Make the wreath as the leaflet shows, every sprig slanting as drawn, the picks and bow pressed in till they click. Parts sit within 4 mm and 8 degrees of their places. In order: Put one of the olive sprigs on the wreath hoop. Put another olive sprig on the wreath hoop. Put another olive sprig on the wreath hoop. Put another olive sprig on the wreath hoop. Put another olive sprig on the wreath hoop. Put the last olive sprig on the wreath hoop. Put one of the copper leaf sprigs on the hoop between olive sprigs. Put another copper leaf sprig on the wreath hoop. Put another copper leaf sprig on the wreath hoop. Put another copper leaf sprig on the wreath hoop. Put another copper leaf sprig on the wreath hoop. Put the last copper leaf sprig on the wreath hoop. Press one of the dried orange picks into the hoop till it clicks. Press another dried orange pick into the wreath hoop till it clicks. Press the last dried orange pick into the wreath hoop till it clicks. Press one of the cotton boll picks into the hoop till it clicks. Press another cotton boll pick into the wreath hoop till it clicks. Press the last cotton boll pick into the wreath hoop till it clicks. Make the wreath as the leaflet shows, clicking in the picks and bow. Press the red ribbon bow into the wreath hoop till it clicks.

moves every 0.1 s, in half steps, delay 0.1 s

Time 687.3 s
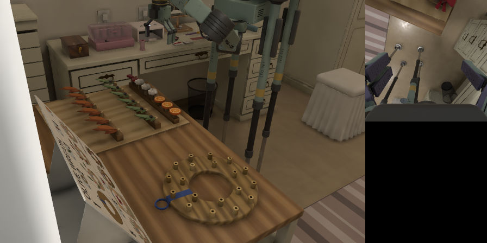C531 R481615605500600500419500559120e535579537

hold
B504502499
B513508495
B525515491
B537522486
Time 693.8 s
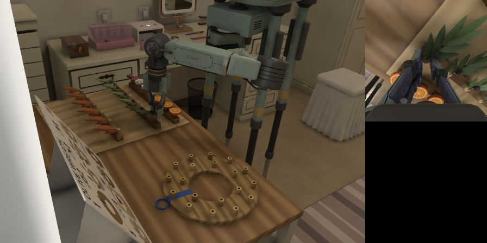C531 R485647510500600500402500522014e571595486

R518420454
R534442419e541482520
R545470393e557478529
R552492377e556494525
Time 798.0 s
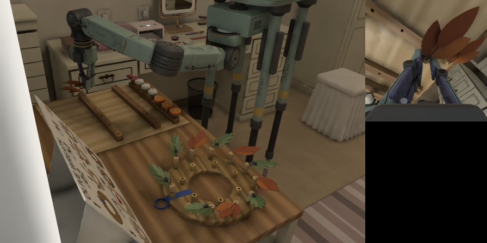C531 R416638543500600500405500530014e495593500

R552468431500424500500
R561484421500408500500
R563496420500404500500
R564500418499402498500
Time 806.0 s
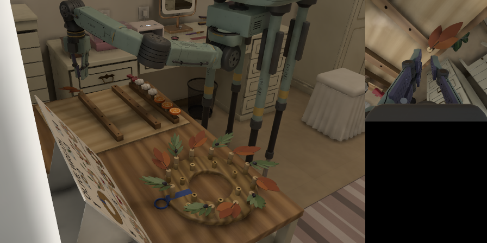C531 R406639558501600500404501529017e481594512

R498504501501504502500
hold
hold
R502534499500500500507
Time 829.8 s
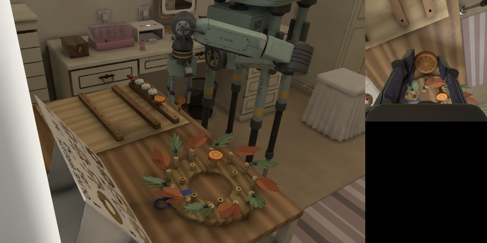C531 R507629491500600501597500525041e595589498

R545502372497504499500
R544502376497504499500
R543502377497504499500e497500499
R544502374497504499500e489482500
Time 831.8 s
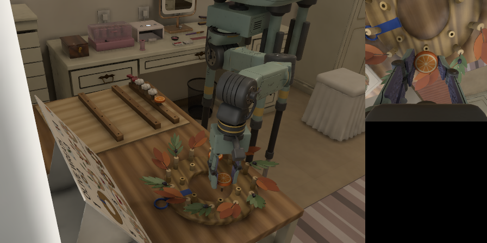C531 R534643412500600500599500515041e580597488

R500528500
R500518500
R500512500
R500508500
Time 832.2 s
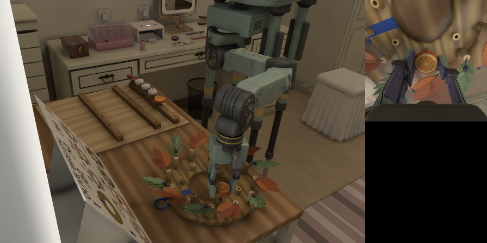C531 R534648412500600500599500515041e581600488

R500506500
hold
hold
hold
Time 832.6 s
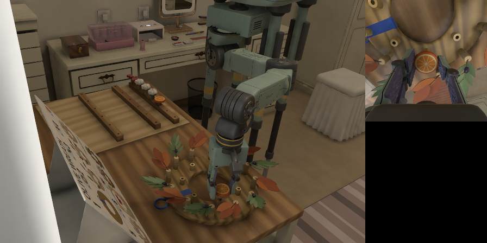C531 R534648412500600500599500515041e581600488

R500512500
R500526500
R500530500
R500524500
R500520500
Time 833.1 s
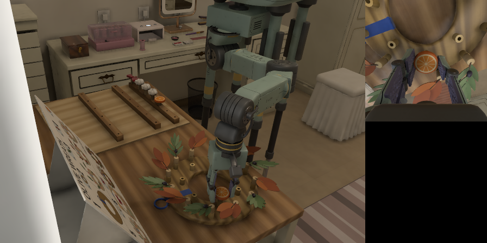C531 R534652412500600500599500515041e582602488

hold
R500510500
R500502500
R500498500
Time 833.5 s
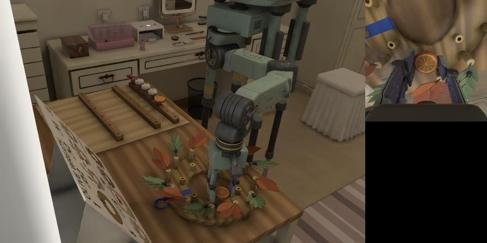C531 R534652412500600500599500515041e582601488

R500494500
hold
hold
R500494500500500500510
R500494500500500500506
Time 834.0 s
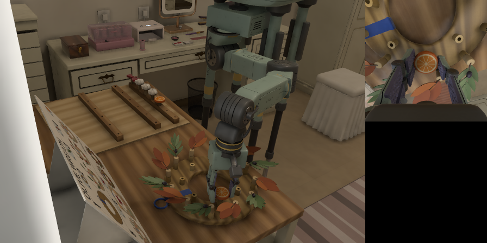C531 R534651412500600500599500515042e582601488

hold
hold
R500492500
R500472500
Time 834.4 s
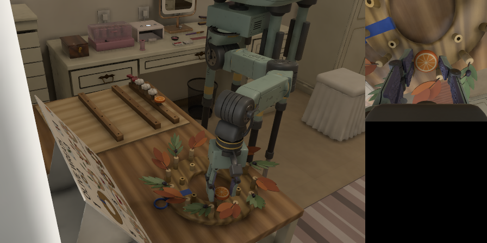C531 R534650412500600500599500515047e582601488

R500442500
R500408500
R492414523500506500500
R476454562500516500500
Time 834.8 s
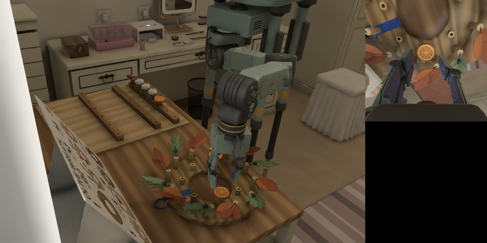C531 R534635413499600500599501514047e580593489

R464492597500532500500
R459502612502548499500
R456502620502558499500e546506522
R454502620502562499500e538510519
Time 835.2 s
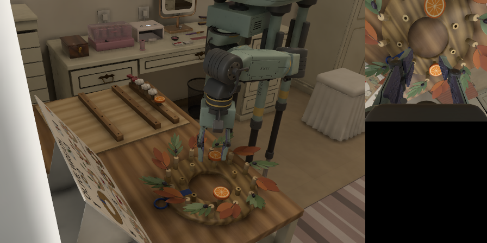C531 R525633436500600499598500482047e591592495

R455502622503564501500e531490522
R453502623503564501500e522476523
R454502625503562501500
R453504623504562500500
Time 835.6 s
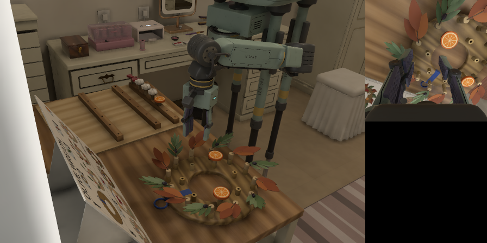C531 R516633461500600498581499441047e596589499

R454502620504562500500
R453502623502562499500
R455502622502562499500
R455502622503562501500
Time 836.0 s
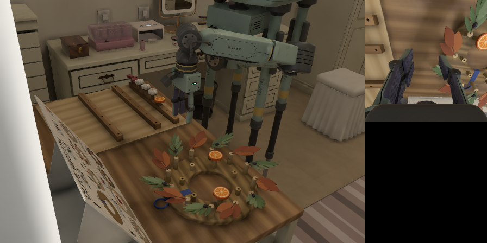C531 R506633487500600499547499412047e594589498

R454502620504562500500
R453502623504564500500
R453502623502564499500
R453502623502562499500
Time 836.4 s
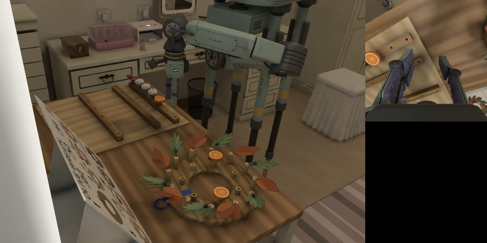C531 R497634512500600499504499400047e583589492

R453504623503562501500
R454510620503562501500
R462522604503556501500
R473536576503546501500
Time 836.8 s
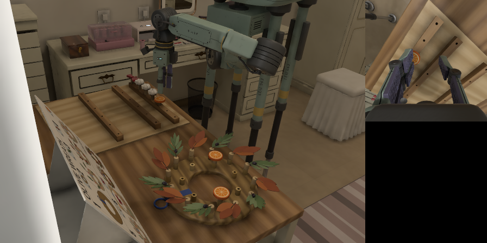C531 R488636536500600499461499408047e562586486

R484534541503530501500
R492518518503514501500
hold
hold
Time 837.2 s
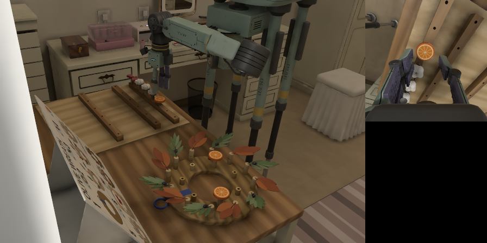C531 R486640541500600500449500414047e555587485

hold
R503526501500500500506
R503550501
R503556501
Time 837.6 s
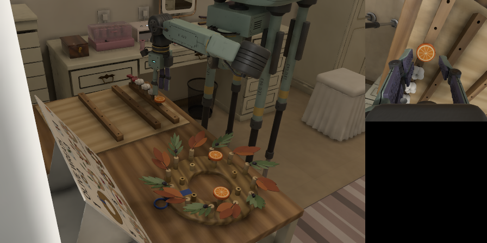C531 R486645542500600500449500414053e555589484

R500544500
R500530500
R500520500
hold
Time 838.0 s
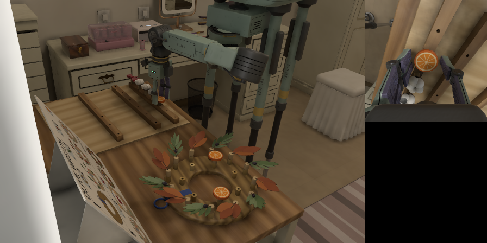C531 R486653542500600500449500414053e555592483

hold
hold
R500500500500500500460
R500500500500500500460
R500500500500500500460
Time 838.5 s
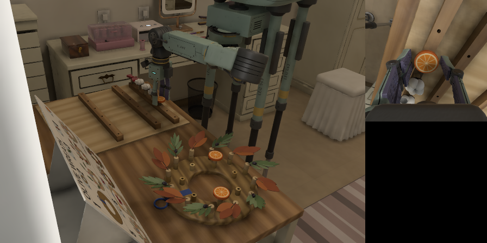C531 R486653542500600500449500414052e555592483

R500500500500500500460
R500500500500500500460
R500500500500500500490
R500500500500500500490
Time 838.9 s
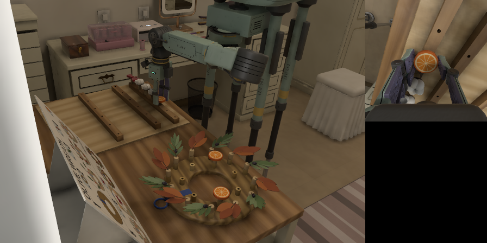C531 R486653542500600500449500414042e555592483

R500500500500500500490
R500490500
R500468500
R500444500
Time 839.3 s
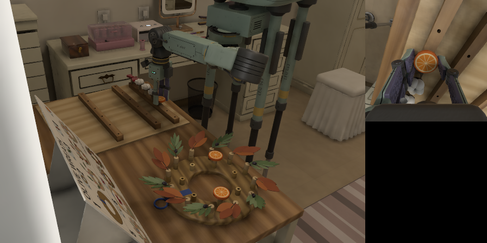C531 R486651542500600500449500414041e555591484

R500422500
R503416481
R509422453501502497500
R517442420501504497500
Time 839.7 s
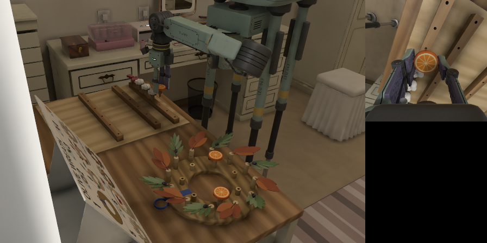C531 R487636539499600500449499414041e560587485

R523468391e578516511
R526490377500504500500e586508521
R527498370498506501500e583494529
R527500370497506499500e567494527
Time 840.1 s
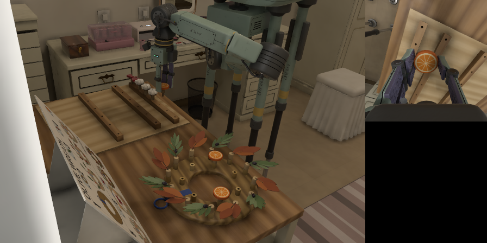C531 R491629517500600502446501416041e576589489

R527500366497504499500e554488527
R527500370497504499500e537498517
R528500372497506499500e522510506
R528502372e514498507
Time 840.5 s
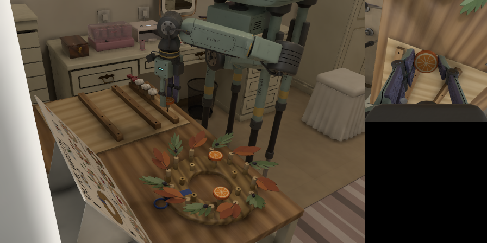C531 R497629489500600501443501418041e585589492

R528502368498504501500e507488508
R527500366496506502500e496494500
R526500368496506500500
R525502371497504499500
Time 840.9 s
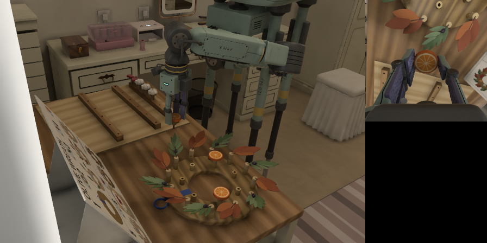C531 R502629462500600501440501420041e584589492

R527504370497504499500
R524508384497506499500
R519514408
R511516442496502500500
